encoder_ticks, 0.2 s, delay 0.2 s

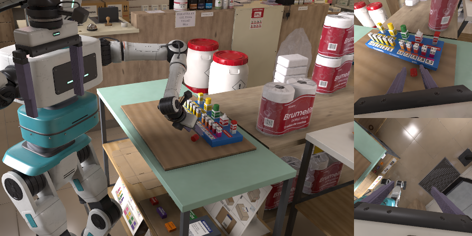R joints -20 142 44 74 -45 111 -158, 410 -332 457, 0 0 -100, 0 -100 0, 128. L joints 91 40 -114 109 -117 108 154, 437 353 64, 10 70 -71, 99 -13 1, 46. Torso joints 341. Base. Camera 986 -835 788, -42 79 -45, 87 49 3
1822,3660,2544,2892,1541,3306,251,128,3089,2498,746,3285,718,3277,3798,46,341,0,0,2048

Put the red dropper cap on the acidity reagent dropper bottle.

1822,3660,2544,2892,1541,3306,251,128,3053,2487,739,3251,701,3252,3808,46,341,0,0,2048
